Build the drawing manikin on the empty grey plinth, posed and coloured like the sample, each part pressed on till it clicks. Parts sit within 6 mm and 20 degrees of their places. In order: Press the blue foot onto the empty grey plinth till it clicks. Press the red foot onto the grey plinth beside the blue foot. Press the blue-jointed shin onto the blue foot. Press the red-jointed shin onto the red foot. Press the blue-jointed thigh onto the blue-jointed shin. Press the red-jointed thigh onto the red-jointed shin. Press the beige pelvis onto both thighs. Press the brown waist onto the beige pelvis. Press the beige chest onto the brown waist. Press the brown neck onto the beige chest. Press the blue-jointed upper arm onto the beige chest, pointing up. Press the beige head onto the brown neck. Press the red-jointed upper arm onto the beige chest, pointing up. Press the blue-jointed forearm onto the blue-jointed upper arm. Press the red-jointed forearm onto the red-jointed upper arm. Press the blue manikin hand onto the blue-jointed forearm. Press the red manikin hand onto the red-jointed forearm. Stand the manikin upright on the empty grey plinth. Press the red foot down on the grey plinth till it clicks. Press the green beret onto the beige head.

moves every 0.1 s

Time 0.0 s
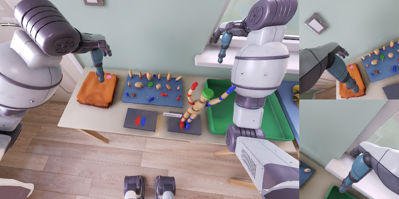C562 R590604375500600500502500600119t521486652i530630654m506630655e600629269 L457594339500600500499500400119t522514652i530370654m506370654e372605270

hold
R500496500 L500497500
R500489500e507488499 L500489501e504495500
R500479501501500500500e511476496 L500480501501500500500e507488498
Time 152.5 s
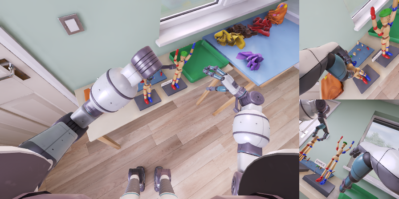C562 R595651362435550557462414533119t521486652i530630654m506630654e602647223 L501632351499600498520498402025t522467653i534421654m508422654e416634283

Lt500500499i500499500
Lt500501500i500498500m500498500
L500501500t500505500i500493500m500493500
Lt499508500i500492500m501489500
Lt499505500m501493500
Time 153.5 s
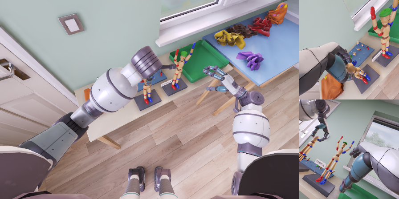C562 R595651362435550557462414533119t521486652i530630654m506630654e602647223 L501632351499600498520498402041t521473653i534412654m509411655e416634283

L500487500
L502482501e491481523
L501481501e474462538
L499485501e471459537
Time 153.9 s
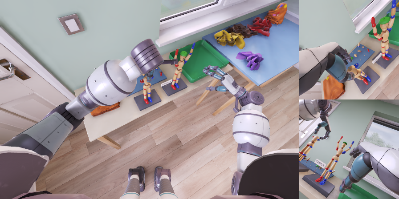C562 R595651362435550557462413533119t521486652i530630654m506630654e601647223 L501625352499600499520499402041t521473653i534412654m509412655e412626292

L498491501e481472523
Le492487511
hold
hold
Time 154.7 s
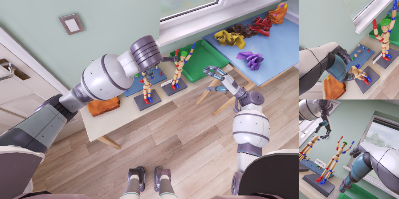C562 R595651362435550557462414533119t521486652i530630654m506630654e602647223 L501623352499600498520498402043t521475653i533408656m509414653e408619298

Lt500533500i492469499m499532454
Lt500531497i493472496m500520453
Lt500520497i493483496m501506470
Lm501502488
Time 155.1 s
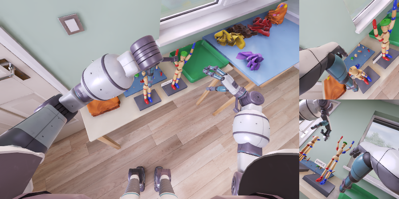C562 R595651362435550557462414533119t521486652i530630654m506630654e602647223 L501623352499600498520498402085t521512652i523371653m508444599e408619298

Lt501503499m501502492
hold
Lm500500497
hold
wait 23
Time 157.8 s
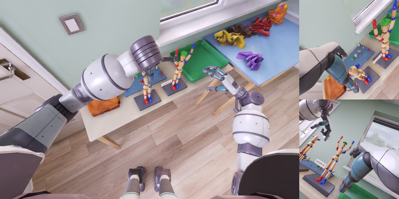C562 R595651362435550557462414533119t521486652i530630654m506630654e602647223 L501623352499600498520498402085t522514652i522371653m509446593e408619298

L501499504500504500500t500491502i500503501
L503498510500509500500t500488502i500506502
L504498517500514500500t500486501i500509501
L506500521500517500500t500488500i500510500
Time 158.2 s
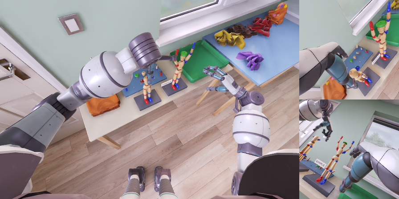C562 R595651362435550557462414533119t521486652i530630654m506630654e602647223 L502622355499600498509498400069t522502654i522378655m509446593e406617299

L506502523500519499500t500490500i500510500
L507503524501520499500t500491500i500509500
L507505525501520499500t500491496i500510500
L507507525501520499500t501490490i500510495e489488503
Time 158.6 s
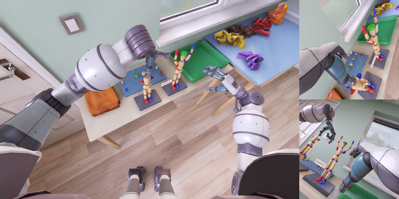C562 R595651362435550557462414533119t521486652i530630654m506630654e602647223 L505624365498600498482498402049t522488653i522392655m509446593e402612301

L507511525501519498500t502490484i501510489e490489503
L509513525501519498500t502493486i502509485
L510520524500520498500t501494490i502509486
L511522525500520499500t500493495i502509491
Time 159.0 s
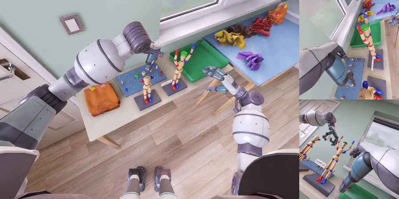C562 R595651362435550557462414533119t521486652i530630654m506630654e602647223 L509629375498600499455498410030t524477635i524407639m509446593e400608303

L511525526500520499500t500491498i502509497
L512526525501520498500t500491499i501510499
L511526523501520498500t500494500i500505500
L511524522501519498500t500499500i500505500
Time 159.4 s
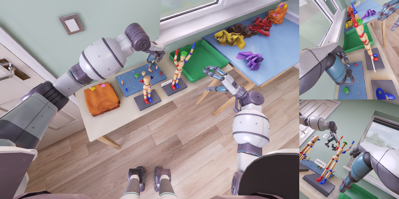C562 R595651362435550557462414533119t521486652i530630654m506630654e602647223 L513639385498600500432499426015t524467633i526418635m509446593e402607306

L510522522500519499500
L510520521500520499500t500499500i500502500
L510518520500520499500t500497500
L510516521501519499500t500501500i500501500
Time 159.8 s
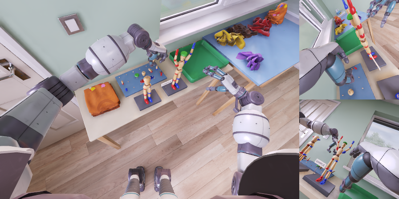C562 R595651362435550557462414533119t521486652i530630654m506630654e602647223 L517647394499600500415499448012t524466633i526420635m509446593e408604311

L510516520500519499500t500498499i500504499m500500498
L509516519500520499500t500499500i500499500m500500499
L509516519500520499500t500498499i500501499
L509517519500519500500t500499500i500498500m500500501
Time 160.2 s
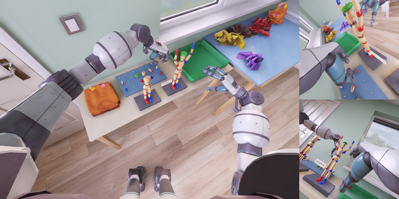C562 R595651362435550557462414533119t521486652i530630654m506630654e602647223 L521654402500600500404500474011t524464633i526421635m509446592e418602317

L508518519501519500500
L509521519501519500500
L508526519500519500500
L509531518500518500500
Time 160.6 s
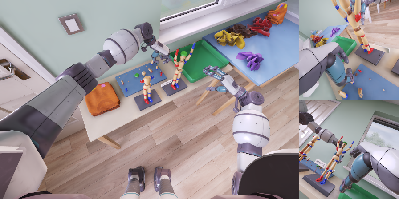C562 R595651362435550557462414533119t521486652i530630654m506630654e602647223 L524661409501600500400501497010t524464633i526420635m509446593e435599323

L507537514501515501500
L505539510501511501500
L502532505501507501500
L501521503
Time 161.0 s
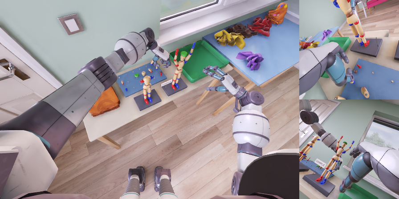C562 R595651362435550557462414533119t521486652i530630654m506630654e601647223 L527678413501600500402501518010t524464633i526420635m509446593e455596326

L500510501
hold
hold
L499500501
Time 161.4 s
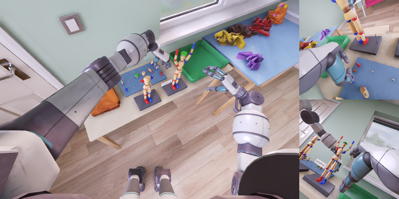C562 R595651362435550557462414533119t521486652i530630654m506630654e602647223 L527680414500600500402500518010t524464633i526420635m509446593e457595326

hold
hold
hold
hold
Le497493504
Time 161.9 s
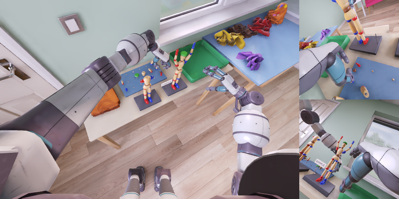C562 R595651362435550557462414533119t521486652i530630654m506630654e602647223 L527680414500600501402500518010t524464633i526420635m509446593e457595326

Le495489506
Le494487507
Le496489506
Le496489506
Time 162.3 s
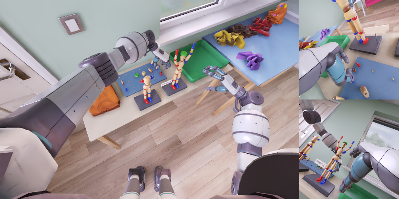C562 R595651362435550557462414533119t521486652i530630654m506630654e602647223 L527680414500600501402500518010t524464633i526420635m509446593e455591329

Le497488507
Le497488506
Le498488506
Le499488506
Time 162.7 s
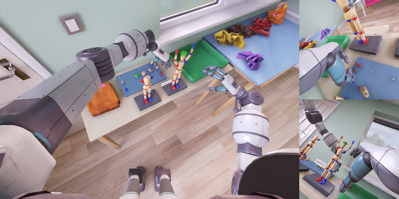C562 R595651362435550557462414533119t521486652i530630654m506630654e602647223 L527680414500600501402500518010t524464633i526420635m509446593e454586331

Le500488506
Le501488505
Le502488505
Le503488505
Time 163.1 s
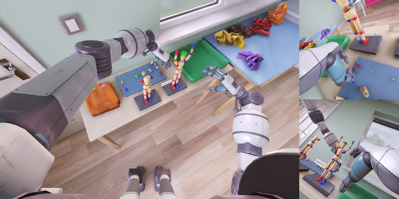C562 R595651362435550557462414533119t521486652i530630654m506630654e602647223 L527680414500600501402500518010t524464633i526420635m509446593e454581333

Le503489505
L499503500
L498506500
L498513500
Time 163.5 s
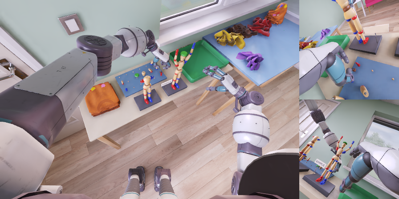C562 R595651362435550557462414533119t521486652i530630654m506630654e602647223 L527681414500600501402500518010t524464633i526420635m509446593e456579334

L499519501
L501521500
L501520499
L500515500
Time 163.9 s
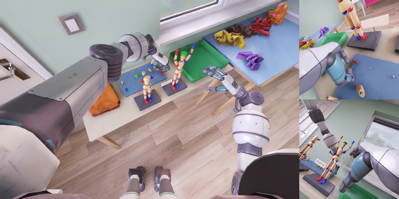C562 R595651362435550557462414533119t521486652i530630654m506630654e602647223 L526689414501600500402501518010t524464633i526420635m509446593e465585331

L500511499e542511487
L500507499e530507491
L501504499e509503497
Le495500501
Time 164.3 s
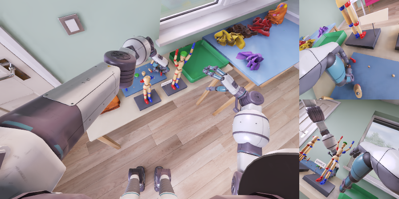C562 R595651362435550557462414533119t521486652i530630654m506630654e601647223 L526692414501600500402500518010t524464633i526420635m509446593e475588327

hold
L500499500
hold
hold
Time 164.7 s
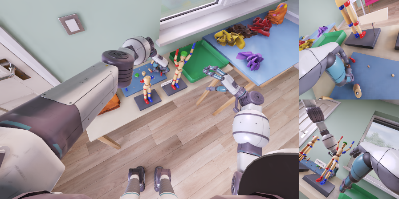C562 R595651362435550557462414533119t521486652i530630654m506630654e602647223 L526693414500600500402500518010t524464633i526420635m509446593e474588328

hold
hold
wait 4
Lt500497500i500502500
Lt500495500i500504500
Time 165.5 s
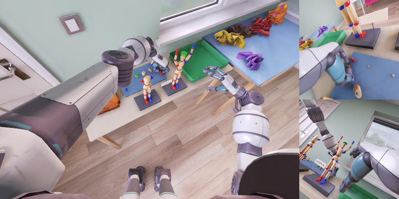C562 R595651362435550557462414533119t521486652i530630654m506630654e602647223 L526692414500600500402500518008t524462633i526421635m509446593e474588328

Li500504500
Lt500497500i501504500
Lt500498500i501504500
Lt500498500i501504500
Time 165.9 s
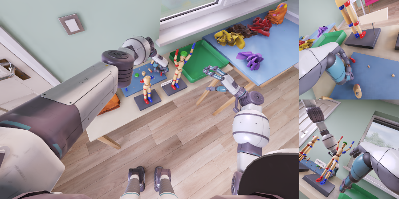C562 R595651362435550557462414533119t521486652i530630654m506630654e602647223 L526692414500600500402500518002t524458633i527427635m509446593e474588328

Lt500497500i500504500
Lt500501500i499500500
L500501500t500499499i500501499m500500498
Lm500501496
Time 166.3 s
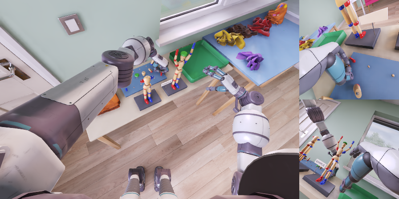C562 R595651362435550557462414533119t521486652i530630654m506630654e602647223 L526692414500600501402500518001t524458633i527427635m509446592e474588328

L500501499t500497499i500502499
Lm500500496
Lm500500496
L500501500m500500496
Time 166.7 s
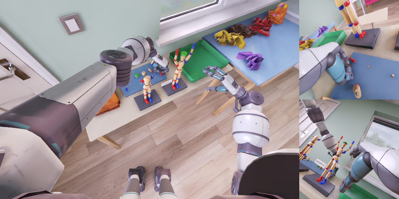C562 R595651362435550557462414533119t521486652i530630654m506630654e602647223 L526693414500600500402500518000t524457633i527428635m509446586e473588328

Lt500499500i500502500m500499497
Lm500499499
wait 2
L500501499t501498499
Lt501497499i501503499m500500499
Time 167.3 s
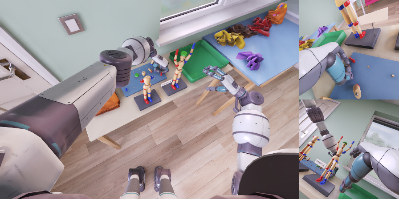C562 R595651362435550557462414533119t521486652i530630654m506630654e602647223 L526693414500600501402500518001t524458633i527428635m509445584e471588328

L500501500t501496499m500500498
hold
L500501500m500500498
hold
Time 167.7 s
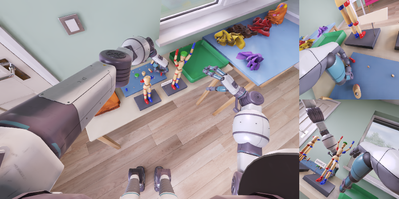C562 R595651362435550557462414533119t521486652i530630654m506630654e601647223 L526693414500600501402500518000t524457633i528428635m509445582e472588328

hold
L500496500
L500489500
L498476501e456486512
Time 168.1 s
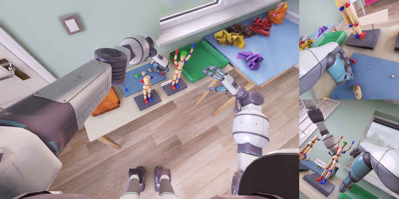C562 R595651362435550557462414533119t521486652i530630654m506630654e601647223 L526691413500600501402500518000t524457633i528428635m509445582e465586330

L498465498e450481512
L496454494e441472513
L494449487e440465512
L491448481499500499500e440463508
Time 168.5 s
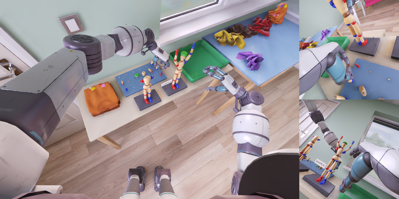C562 R595651362435550557462414533119t521486652i530630654m506630654e602647223 L525674411499600501402499518000t524457633i528428635m509445582e443575335

L489450475e444464504
L487453470e445465500
L485456466e448465496
L483461462e450468492
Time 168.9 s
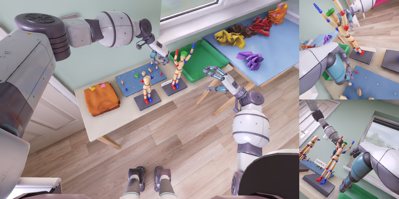C562 R595651362435550557462413533119t521486652i530630654m506630654e602647223 L520654400500600502402500518000t524457633i528428635m509445582e420560336

L482464459499499499500e453469490
L481468456e455471487
L481471454e457473485
L480474453498500500500e460475484
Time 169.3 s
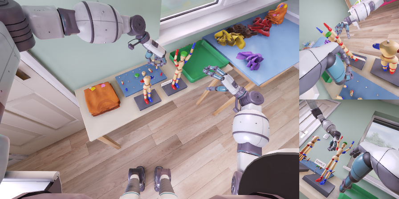C562 R595651362435550557462413533119t521486652i530630654m506630654e602647223 L513641383501600502401500517000t524457633i528428635m509445582e401547331

L479475453e462476483
L479474454e464476481
L480474456e467478480
L484477462e473481482
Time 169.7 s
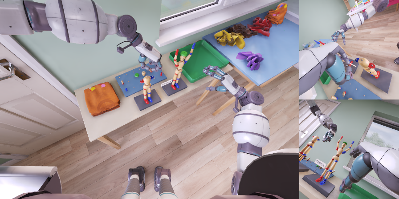C562 R595651362435550557462413533119t521486652i530630654m506630654e602647223 L505630364501600502401500517000t524457633i528428635m509445582e386537323

L488480470499501500500e479485486
L491488479
L494497486
L497500493
